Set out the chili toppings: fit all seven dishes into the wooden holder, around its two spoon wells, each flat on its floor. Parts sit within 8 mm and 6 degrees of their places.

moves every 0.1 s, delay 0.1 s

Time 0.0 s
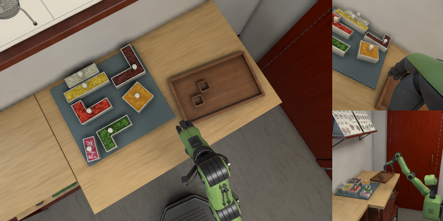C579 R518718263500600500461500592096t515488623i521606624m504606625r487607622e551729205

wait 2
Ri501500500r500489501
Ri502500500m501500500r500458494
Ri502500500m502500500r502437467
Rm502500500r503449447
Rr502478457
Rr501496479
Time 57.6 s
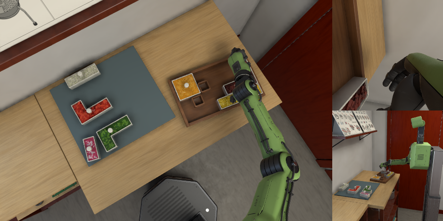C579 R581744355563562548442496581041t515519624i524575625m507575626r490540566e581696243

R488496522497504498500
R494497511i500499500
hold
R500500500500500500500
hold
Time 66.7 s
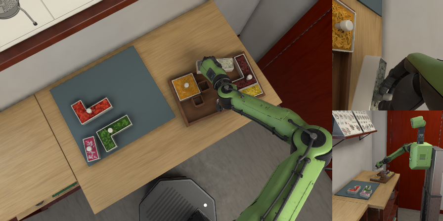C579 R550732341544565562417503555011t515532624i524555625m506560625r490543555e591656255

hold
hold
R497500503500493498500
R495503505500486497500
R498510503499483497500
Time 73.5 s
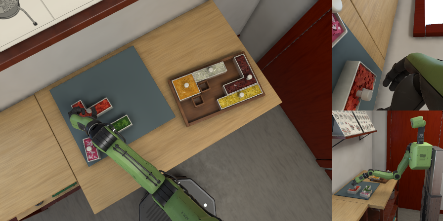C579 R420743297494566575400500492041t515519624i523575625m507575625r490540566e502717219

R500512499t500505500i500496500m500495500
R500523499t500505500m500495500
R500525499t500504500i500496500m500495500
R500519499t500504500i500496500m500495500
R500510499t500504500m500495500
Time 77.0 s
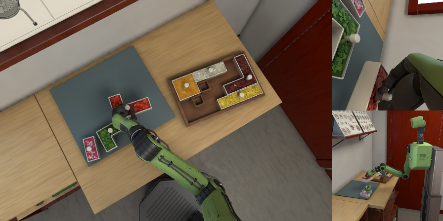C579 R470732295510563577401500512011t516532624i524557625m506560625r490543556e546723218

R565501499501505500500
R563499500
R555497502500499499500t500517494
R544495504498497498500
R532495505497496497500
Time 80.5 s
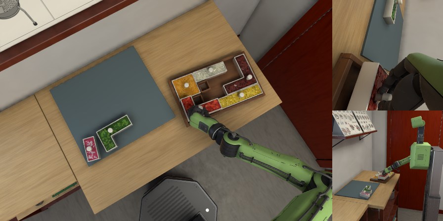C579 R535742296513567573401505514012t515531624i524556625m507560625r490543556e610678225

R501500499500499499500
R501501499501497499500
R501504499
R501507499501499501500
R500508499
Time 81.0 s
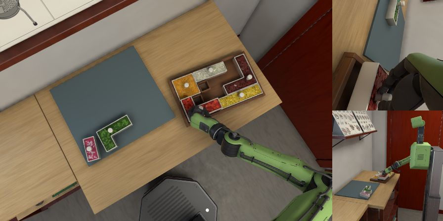C579 R535744296512566574401505511012t515531624i524556625m507559625r490543556e610680224

R500507499501500501500
R501505501
R501503503501500501500
R500504502m498488494
R500507500501500501500
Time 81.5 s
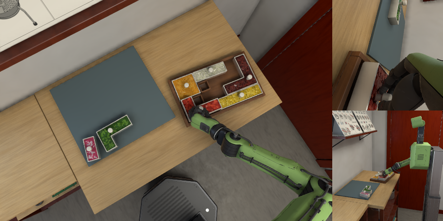C579 R536747297511565575401504511012t515531624i524556625m507559625r490543556e610683221

R500509498
R500509497501500501500
R499507498
R499505498
R499504499501500500500
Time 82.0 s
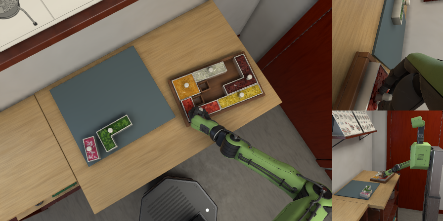C579 R536752296510564576401502511011t515531624i524556625m506559625r490543556e608689217

R500504499
R500502500
hold
R499500500
hold
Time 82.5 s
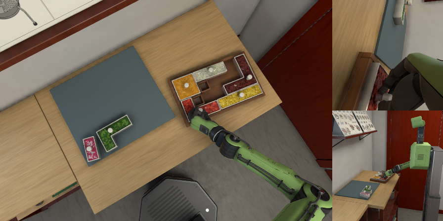C579 R536753296510564576401502511011t515531624i524556625m506559625r490543556e607691215

Rt500514496i499495498m500491496
Rt500505499i500499500m500497499
R500499500t500499500i500501500m500501500
Rt500498500i500502500m500502500
R499498500t500497500i500503500m500503500
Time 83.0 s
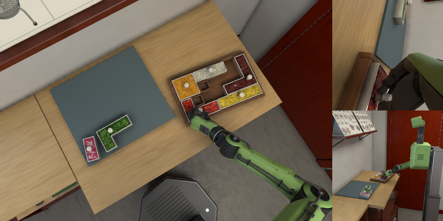C579 R536753296510564576401502511015t515529625i524558626m506561626r490543556e607691215

R499498500t500496500i500504500m500504500
R500496500500499500500t500490500i501517500m500511500r500498504
R501487500498495500500i499516500m500511500r500497506
R500478501497490499500i499511500r500497507
R496475504498482500500r500499506
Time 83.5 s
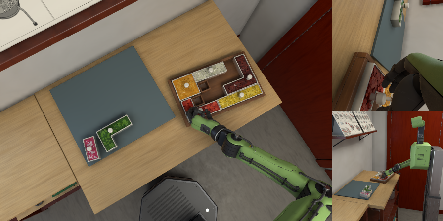C579 R536749296506565576400502506038t515520625i524574626m506572625r490541560e609686219

R492477506498476501500
R496483506498474502500
R502488504498474503500r500500501
R510490502498475503500
R515489500497475503500
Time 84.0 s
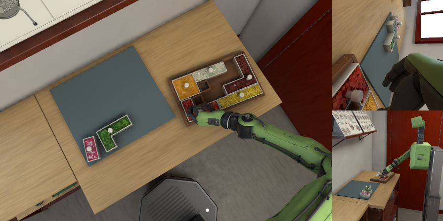C579 R533740298472567569407499463041t515518625i523575626m506574626r490540565e610661237

R518487498497476502500
R518485497498477501500t500501500
R516486497498481501500
R513488497498486500500
R508494498499493500500
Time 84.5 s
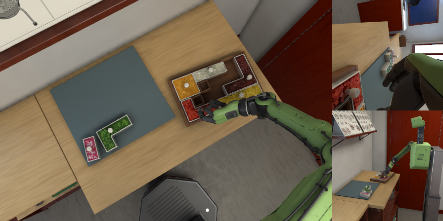C579 R542732296445569548430494429040t515519625i523575626m506574626r490540566e605648247

R503498499
R500499500500500500500
hold
hold
B500500506
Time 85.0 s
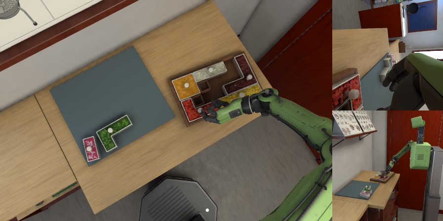C579 R543732296444569547431494428040t515519625i523575626m506574626r490540566e604647247

B500500518
B500500532
R498500500 B500500544
B500500555
B500500564
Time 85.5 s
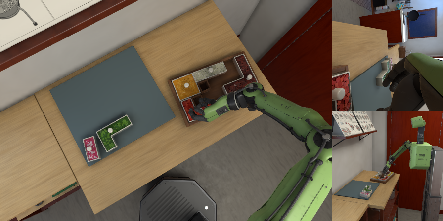C579 R524732298439569540441494420040t515519625i523575626m506574626r490540566e592647257

R499499499 B500500571
B500500575
B500500577
R499500499 B500500578
B500500577
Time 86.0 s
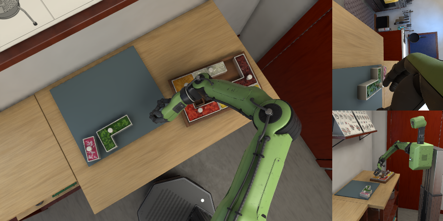C579 R488732295431569523462494408040t515519625i523575626m506574626r490540566e567647270

B500500573
B500500566
B500500558
R501499500 B500500547
B500500536
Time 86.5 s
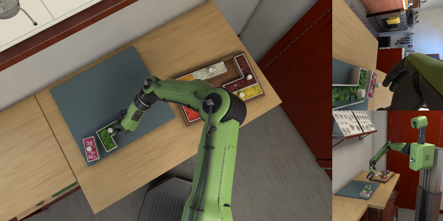C579 R453732283428569506486494401040t515519625i523575626m506574626r490540566e535647278

R501500501 B500500523
B500500510
R502500501
hold
hold
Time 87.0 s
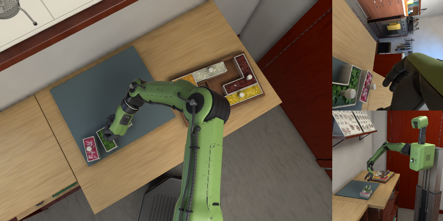C579 R446732279427569502492494401040t515519625i523575626m506574626r490540566e525647279

hold
hold
R500502500
R500508500e500508500
R500516500e500516500
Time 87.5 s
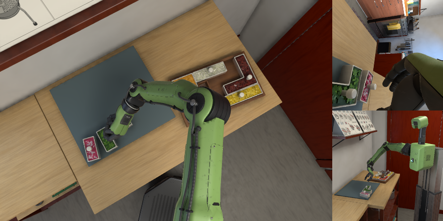C579 R446733279427569502491494401040t515519625i523575626m506574626r490540566e525649279

R500522500e500521500
R499523500e500523500
R499519500e500519500
R499510500e500511500
hold
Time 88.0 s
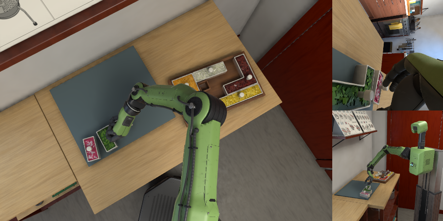C579 R446743279427569502491494401040t515519625i523575626m506574626r490540566e525658279

hold
hold
hold
R497508495501506500500t500506500i500494500m500495500
R493516492503512500500
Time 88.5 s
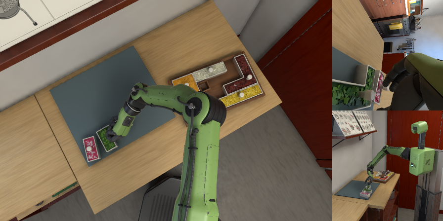C579 R446743279427569503491494401040t515519625i523575626m506574626r490540566e525658279

R494519492503514500500i500493500m500495500
R497517495503514499500t500505500i500493500m500494500
R500514498503512499500t500505500i500493500m500495500
R501510499502508500500t500505500i500493500m500494500
R501506499501504500500t500505500i500493500m500494500
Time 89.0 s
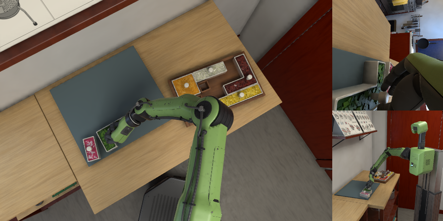C579 R444752277431569524467500406019t515529625i524562626m506564626r490540566e533666277

Rt500505500i500493500m500494500
Rt500505499i500498499m500494499
Rt500506498i499496498m500497498
Rt501512496i499493497m500495497r500500497
Rt501517494i498490497m500493496
Rr500500497
